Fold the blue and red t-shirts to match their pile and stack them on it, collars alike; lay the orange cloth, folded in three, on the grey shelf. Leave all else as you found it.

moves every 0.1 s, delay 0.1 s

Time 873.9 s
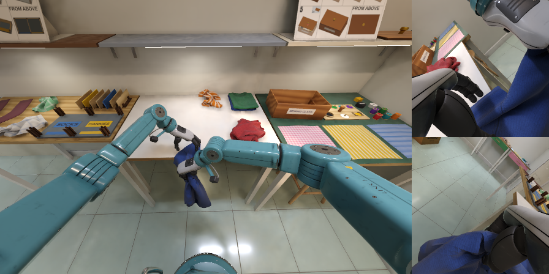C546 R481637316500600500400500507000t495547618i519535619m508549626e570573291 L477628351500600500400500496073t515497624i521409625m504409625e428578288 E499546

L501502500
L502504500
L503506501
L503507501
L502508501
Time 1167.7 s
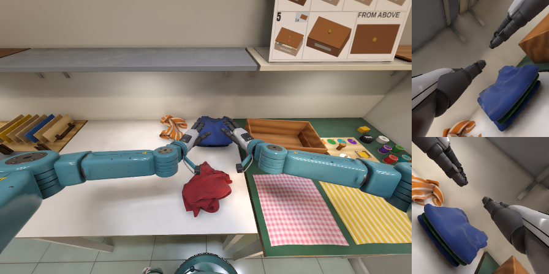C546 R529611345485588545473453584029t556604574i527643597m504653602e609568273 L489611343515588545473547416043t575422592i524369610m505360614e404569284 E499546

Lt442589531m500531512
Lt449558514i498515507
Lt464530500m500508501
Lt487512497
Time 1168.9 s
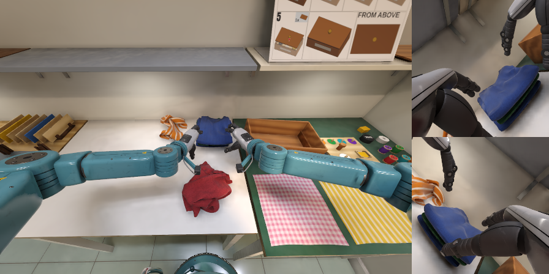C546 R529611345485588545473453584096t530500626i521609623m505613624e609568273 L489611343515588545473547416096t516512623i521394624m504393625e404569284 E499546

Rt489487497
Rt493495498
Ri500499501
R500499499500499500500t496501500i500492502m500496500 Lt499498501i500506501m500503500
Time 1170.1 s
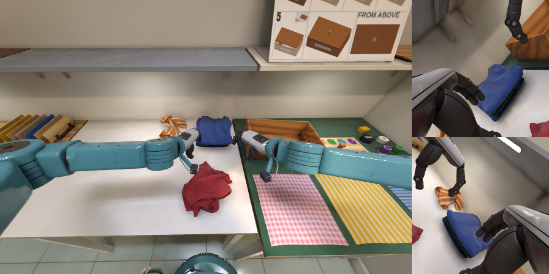C546 R533601325483594528450467580057t515510625i521583626m504582626e621554264 L488605332511596527463529412056t515489625i521418625m504418625e401561286 E499546

R506490469493487496500t500499500i500500499m500499500 L501500483491505504500i500503500m500501500
R506492470494486496500t500506499i500496499m500497499 L502501483491505504500t500491499i500507499m500503499
R505494472495486496500t500501500i500499500m500499500 L501503483492505504500t500499500i500501500m500501500
R504495474495487495500t500504500i500497501m500498500e507485490 L501504484493505503500i500498500
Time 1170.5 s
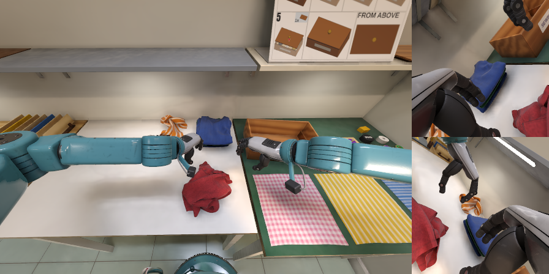C546 R536597311484597517433477570051t515513624i521579625m504580625e626547258 L489606324506599514455515412047t515484624i521423625m504420625e401557287 E499546

R503497480496489496500t499500500i500501500m500500501 L501505488494504502500
R502498487497493498500i500501500 L501504492496503502500
R501500494498496499500m500501500 L501502496498502501500
R500500498
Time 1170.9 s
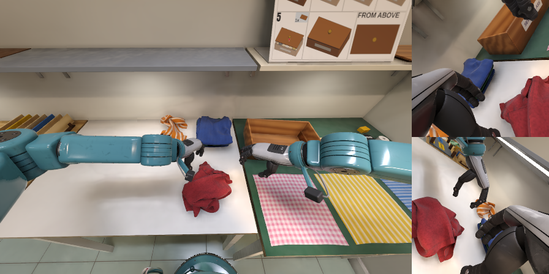C546 R537596305487598511424482563052t515513624i521580625m504580626e628543255 L489608320504600508451509414052t515487624i521420625m504420625e402556288 E499546

R499500500500500500500
hold
hold
L504503500499498501500t500497500i500503500m500503500
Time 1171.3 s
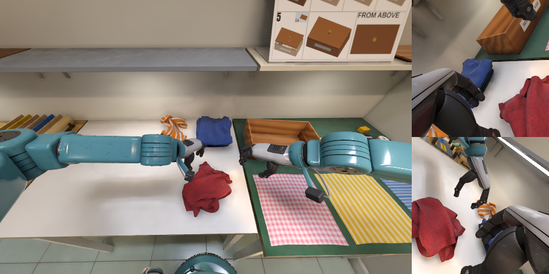C546 R537596305487598511424482563052t515513624i521580625m504581626e628544256 L489608320504600507450508414052t515487624i521420625m504420625e401556287 E499546

L508507499498496501500t500495500i500505500m500505500
L512512498498494501500m500505500
L513516499497493502500t500495500i500505500m500505500
L511519499497494502500t500496500i500505500m500504500
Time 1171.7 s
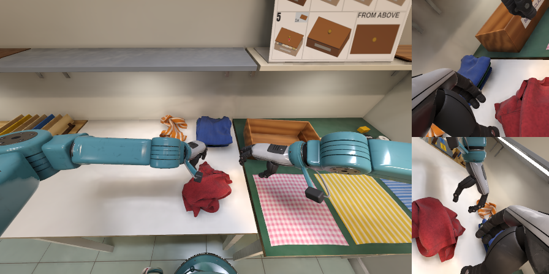C546 R537596305487598511424483563052t515513624i521580625m504581626e628544256 L493612319502600504457504410042t515482624i521425625m504425625e409560290 E499546

L508520500497496501500t500499500i500501500m500501500
L506521500498497501500t500493498i500505499m500503499e511509501
L504521501498498501500t500499500i500501500m500501500e509508501
L503517501t500495500i500504500m500502500e505507500
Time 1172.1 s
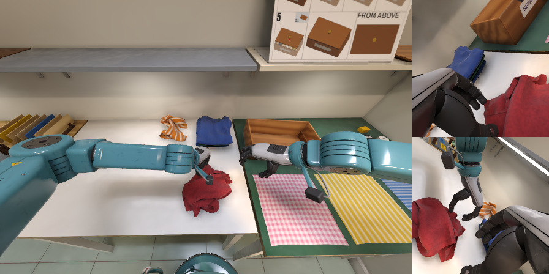C546 R537596305487598511424483563052t515513624i521580625m504581626e628544256 L496621319500600500462500407033t515477624i521429625m504428625e414564291 E499546

L501511500500499500500t501490498i500506499m500504499
L500505500500499500500t500501500i500499500m500500501
Lm500499500
hold
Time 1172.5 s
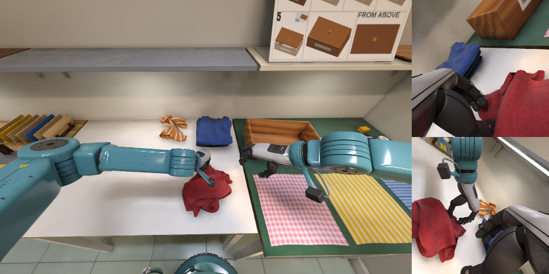C546 R537596305487598511424482563052t515513624i521580625m504581626e628543256 L496624319500600500463500407031t515475624i521430625m504429625e414565291 E499546

Lm500499500
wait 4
L500500499t500499500i500501500m500502500
Lt500496500i500504500m500505500
L499501498
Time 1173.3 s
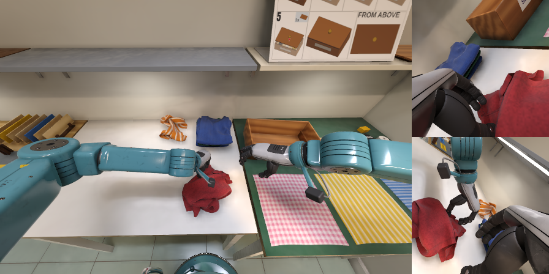C546 R537596305487598511424483563052t515513624i521580625m504581626e628543255 L496624319500600500463500407032t515477624i521429625m504430625e414565290 E499546

L499501498t500496500i500504500m500505500
L499501498t500497500i500504500m500505500
Lt500497500i500504500m500505500
L499501498t500497500i500504500m500505500
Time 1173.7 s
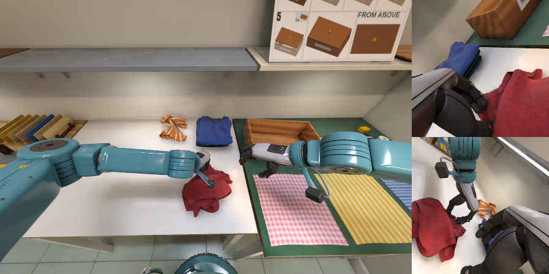C546 R537596305487598511424482563052t515513624i521580625m504581626e628543255 L496625318500600500463500407022t515473624i521435625m504436625e414566290 E499546

Lt500497500i500504500m500505500
L499500498t500497500i500504500m500505500
Lt500497500i500504500m500505500
L500500499t500497500i500504500m500505500
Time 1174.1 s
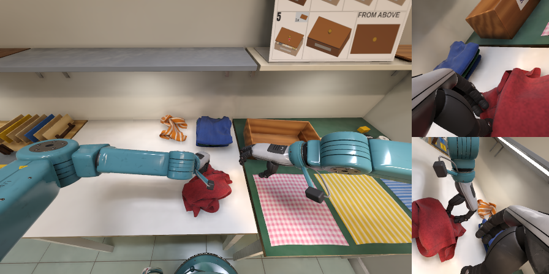C546 R537596305487598511424482563052t515513624i521580625m504581626e628543255 L496625317500600500463499407014t515469624i521439625m504442625e414566290 E499546

L500501499t500496500i500504500m500505500
Li500505500m500505500
Lt500496500i500505500m500506500
Lt500496500i500505500m500506500
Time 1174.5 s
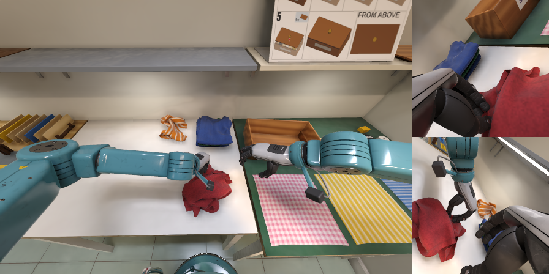C546 R537596305487598511424482563052t515513624i521580625m504581626e628543255 L496625317500600500463499407005t516466624i521444625m504448626e414566290 E499546

Lt500496500i500505500m500506499
Lt500496500i500505499
Lt500495500i500506499
Lt500494500i500505499
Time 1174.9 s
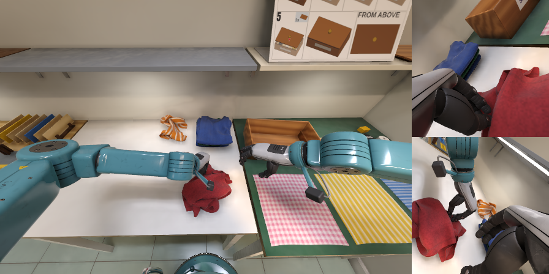C546 R537596305487598511424482563052t515513624i521580625m504581626e628543255 L496625317500600500463499407000t515464625i521449625m504451626e414566290 E499546

Lt500493499m500502499
Lt501486495i499508496m500506497
Lt502474489i498516493m501509495
Lt504465483i497523489m502512493
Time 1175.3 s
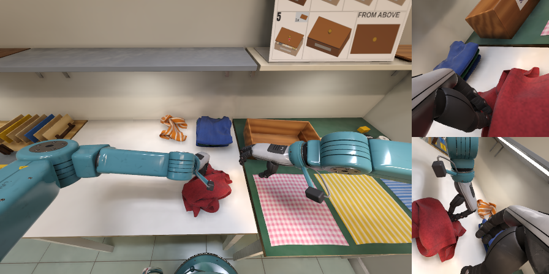C546 R537596305487598511424482563052t515513624i521580625m504581626e628543255 L496625317500600500463499407000t516463625i522449626m503452626e414566290 E499546

hold
Li495522489
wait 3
Lm503511494
hold
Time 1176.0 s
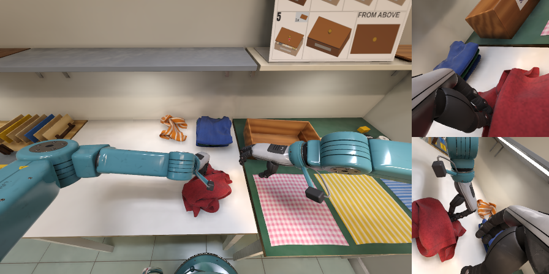C546 R537596305487598511424482563052t515513624i521580625m504581626e628543255 L496625317500600500463499407000t515462625i522450626m502453625e414566290 E499546

hold
hold
hold
hold
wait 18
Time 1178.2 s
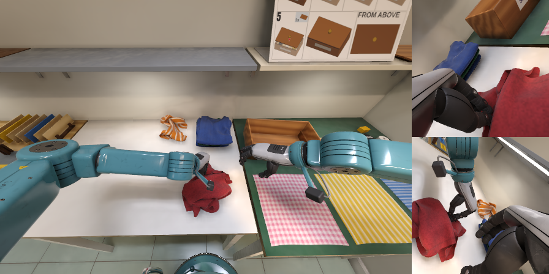C546 R537596305487598511424482563052t515513624i521580625m504581626e628543255 L496625317500600500463500407000t515462625i522450626m504452626e414566290 E499546

hold
hold
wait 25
R502501500499503502500 L499497500
R503501501498506505500 L499494500
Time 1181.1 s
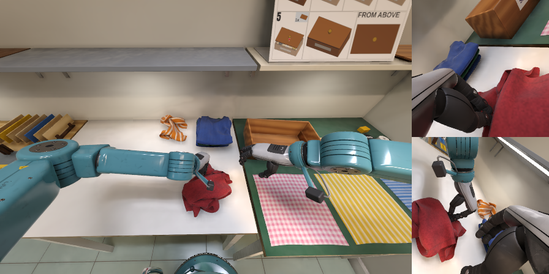C546 R537596305486598511425482563052t515513624i521580625m504581626e628544255 L496625317500600500463499407000t515462625i522450626m504452626e413566290 E499546

R504501501498508509500 L499490500501500500500
R504502502498510511500 L499488501502500499500
R504502502498511511500 L499485502502500499500
R505502502497512511500 L499482502503500499500
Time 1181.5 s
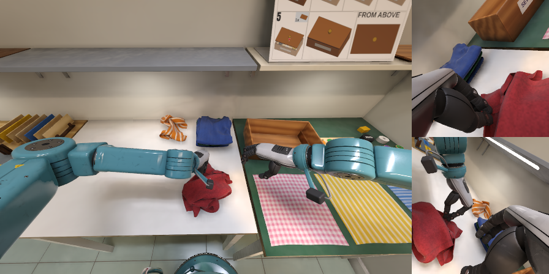C546 R538597305475596511436475573052t515513624i521580625m504581626e630545249 L495620317501600502463502407000t515462625i522450626m504452626e412564290 E499546

R505502502497512512500 L499480502504500499500
R505502501498512512500 L499479502504500499500e496488502
R505503501498512511500 L498478503504500498500
R504503502497511512500 L498476503504500498500
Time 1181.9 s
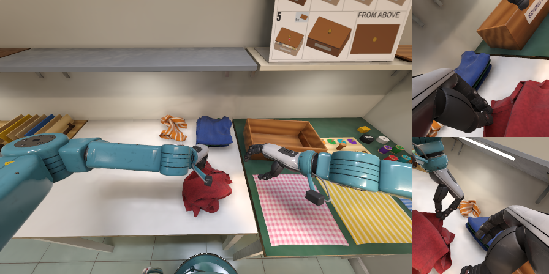C546 R539598306461591513455469584052t515513624i521580625m504581626e631547244 L495612319502600507463508407000t515462625i522450626m504452626e410560291 E499546

R505503502497511512500 L498474504505500498500
R505502502497512512500 L499471505507501497500
R504502501497512512500 L499469506509501497500
R504503502497512511500 L498467507510501496500e492486500
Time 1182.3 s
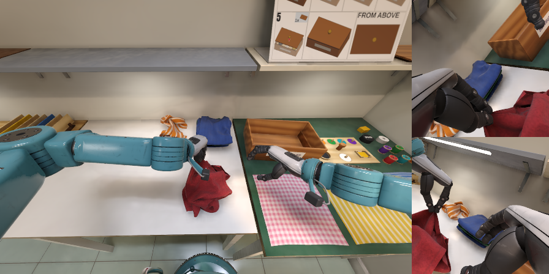C546 R541599307447583517476467591052t515513624i521580625m504581626e632548240 L494600321507599516463517409000t515462625i522450625m504452626e408556291 E499546

R504503502498512511500 L498465507510502496500e490485499
R504502502498512511500 L498464507511502495500e490486497
R504502501497512512500 L498463507511502495500
R504502501497512512500 L498463507511502495500
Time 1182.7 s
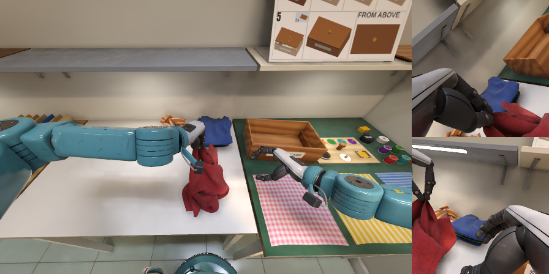C546 R542599308438575524498468595052t515513624i521580625m504581626e632550238 L494584324514594531462534414000t515462625i522450625m504452626e403550290 E499546

R503503501498511511500 L498462507512502495500
R503502501498510510500 L498461506511502495500
R503502501498509509500 L498461504510502495500e492486497
R503502501498509509500 L498461502510501496500e494484498
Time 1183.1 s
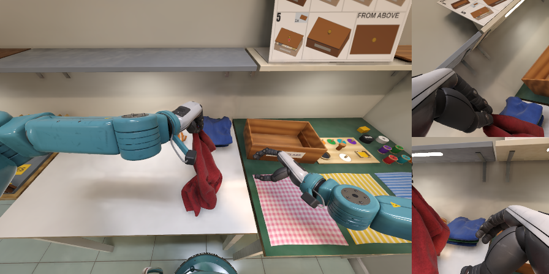C546 R544600309431565532518472594052t515513624i521580625m504581626e632552238 L493568328522587545463550422000t515462625i522450625m504452626e400545288 E499546

R503503501498509508500 L498462501509501496500e494485497
R502502500498508508500 L498461500509501496500e495486497
R502502500498507508500 L498461499508501496500e495486497
R502502500498507508500 L498461499508501496500e496486497
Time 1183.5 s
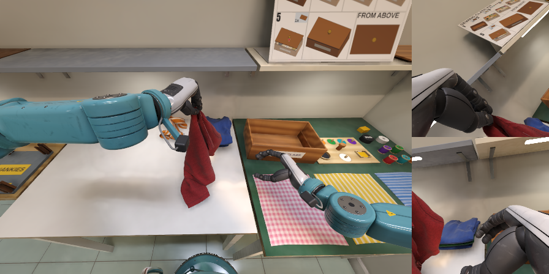C546 R545600309428557539533478592052t515513624i521580625m504581626e632555238 L492550328527578556465562430000t515462625i522450625m504452626e397538287 E499546

R502502501498507507500 L498461500508501496500e496486497
R502503501498507507500 L498462499508501497500e497486497
R502502501499507507500 L498461499507501497500e497486497
R502501500499507506500 L498460500507501496500e498487497
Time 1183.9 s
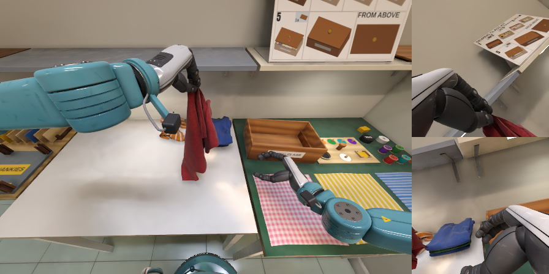C546 R545601310426550545544485588052t515513624i521580625m504581626e631557238 L492533328532570564468572438000t515462625i522450625m504452626e396532286 E499546

R502502500499507506500 L498461500507501496500e499487497
R502502501499506506500 L497461500507500496500e497485496
R501502500498506506500 L497461499507500497500
R501501500498506505500 L498461499507500497500
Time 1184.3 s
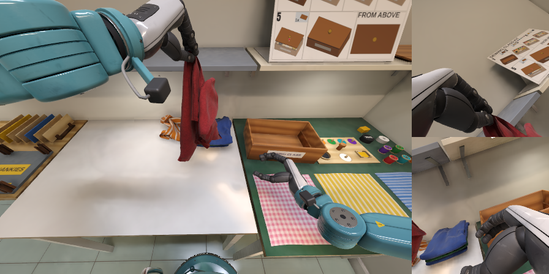C546 R546601310427544552554490584052t515513624i521580625m504581626e630560239 L491516328536561570472579446000t515462625i522450625m504452626e395526284 E499546

R501501501499505505500 L498462500507500497500
R501501501499504505500 L497461500506501496500
R501501500499504504500e497508498 L497461499505501496500e500485496
R501501500499504504500 L498462499505500497500e502483496
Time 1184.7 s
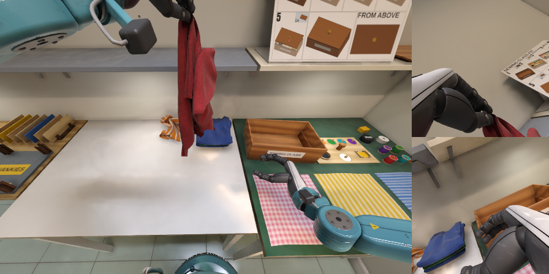C546 R547602310427539556560496580052t515513624i521580625m504581626e629563239 L490499328540553575475585454000t515462625i522451625m504452626e396520283 E499546

R501501500499504503500 L499470499505500498500
Re498506497 L499480500
R500500500499501501500 L499490501501500499500
L499496499501500499500
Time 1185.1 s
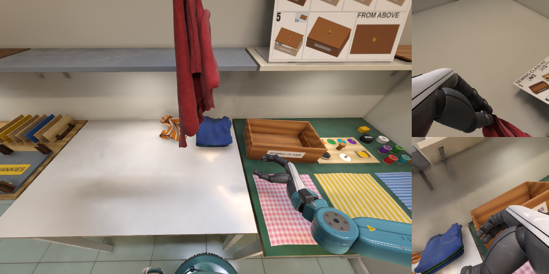C546 R547602311429538559564500577052t515513624i521580625m504581626e629565238 L489487328541548578477588458000t515462625i522451625m504452626e397516282 E499546

hold
L500500500
hold
B499504500
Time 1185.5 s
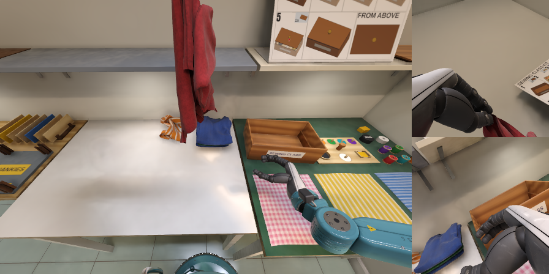C546 R547602311429537559564500577052t515513624i521580625m504581626e629565238 L489487328541547578478588458000t515462625i522451625m504452626e397516283 E499546

B498511500
B496519499
B493528499
B491536499
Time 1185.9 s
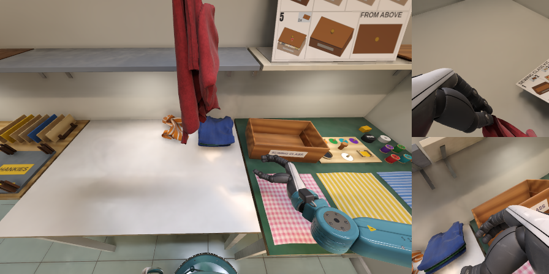C546 R547602311429537559564500577052t515513624i521580625m504581626e626565237 L489487328541547578478588458000t515462625i522451625m504452626e395516282 E499546

B490543499
B489549498
B487554498
B486558498
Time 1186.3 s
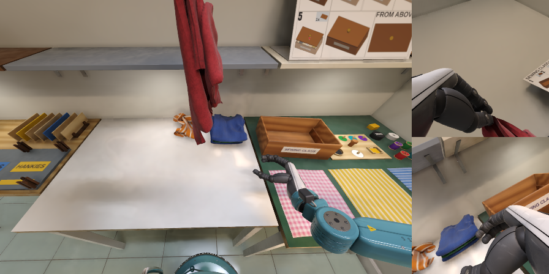C546 R547602311429537559564500577052t515513624i521580625m504581626e625565237 L489487328541547578478588458000t515462625i522451625m504452626e393516282 E499546

B485561498
R499500500 B485564498
B485565498
B485565498
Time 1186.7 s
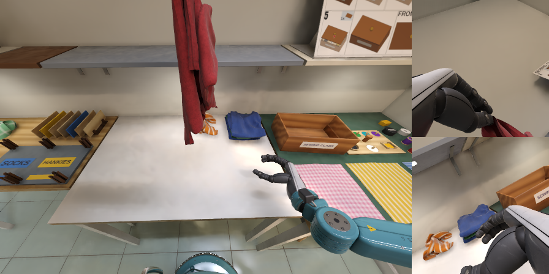C546 R547602311429537559564500577052t515513624i521580625m504581626e625565237 L489487328541547578478588458000t515462625i522451625m504452626e393516282 E499546

B485564498
B485562498
B486558498
B487554498
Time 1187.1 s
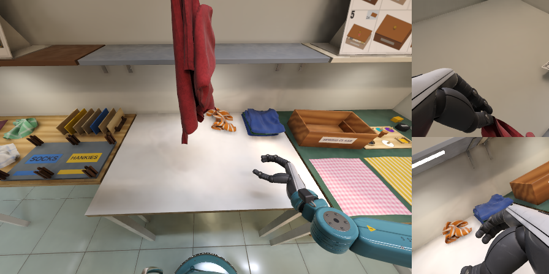C546 R547602311429538559564500577052t515513624i521580625m504581626e626565237 L489487328541547578478588458000t515462625i522451625m504452626e394517282 E499546

B488548498
B490542499
B492535499
B494527499
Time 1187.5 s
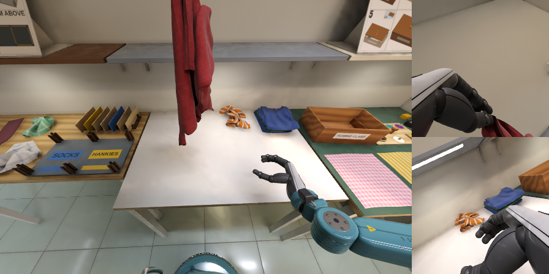C546 R547602311429538559564500577052t515513624i521580625m504581626e627565238 L489487328541547578478588458000t515462625i522451625m504452626e395517282 E499546

B495519499
B497511500
hold
hold
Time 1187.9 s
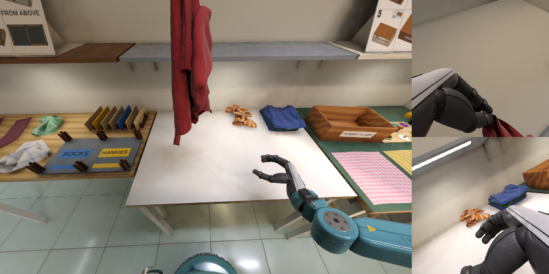C546 R547602311429538559564500577052t515513624i521580625m504581626e629565238 L489487328541547578478588458000t515462625i522451625m504452626e397517283 E499546

hold
hold
hold
hold
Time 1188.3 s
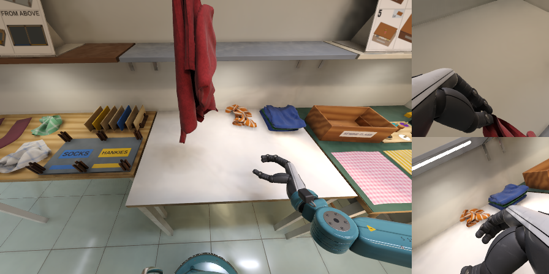C546 R547602311429537559564500577052t515513624i521580625m504581626e629565238 L489487328541547578478588458000t515462625i522451625m504452626e397517283 E499546

hold
E500495
E501475
E503448
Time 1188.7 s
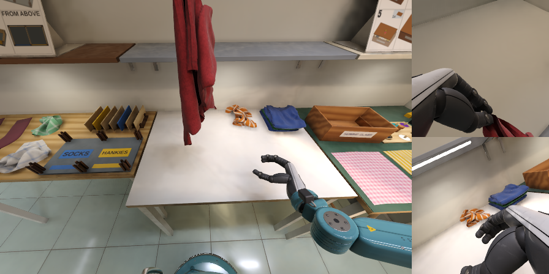C545 R547602310429538559564500577052t515513624i521580625m504581626e629565238 L489487328541547578478588458000t515462625i522451625m504452626e397517282 E499545

E504431
E504436
E502459
hold
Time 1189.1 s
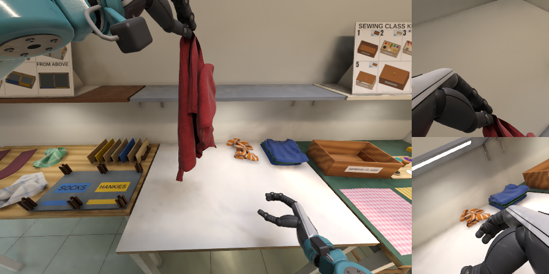C530 R548609307430538560565500576052t515513624i521580625m504581626e629572233 L491494326542547577477588459000t515462625i522451625m504452626e398524282 E500530

hold
hold
hold
hold
